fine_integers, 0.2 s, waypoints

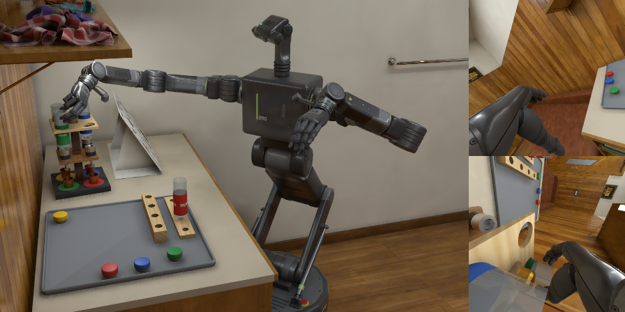R 615 -572 1122, 75 -39 -53, 45 89 -2, 50, tips 15 13 124, 24 78 125, 6 79 126, -10 43 56, -22 41 51. L 497 288 1136, 50 0 -87, -87 0 -50, 96, tips 15 12 123, 21 -106 124, 4 -106 125, -13 -107 122, -28 -104 102. Base. Camera 1766 796 1665, -80 -46 -38, -50 86 1
61512,-57248,112207,4834,20846,-3010,5015,1538,1328,12435,2365,7834,12550,618,7851,12566,-995,4255,5607,-2196,4128,5126,49726,28807,113572,-19302,19298,-5102,9600,1505,1200,12308,2109,-10567,12423,399,-10621,12530,-1253,-10690,12154,-2813,-10438,10222,0,0,0

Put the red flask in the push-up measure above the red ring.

61503,-57204,112243,4827,20836,-3010,6161,1513,791,12431,2365,8498,12543,616,8535,12558,-996,4162,6058,-2144,3984,5573,49716,28805,113580,-19294,19295,-5103,9600,1505,1200,12308,2108,-10565,12424,400,-10619,12530,-1253,-10691,12154,-2813,-10437,10222,-15,6,3
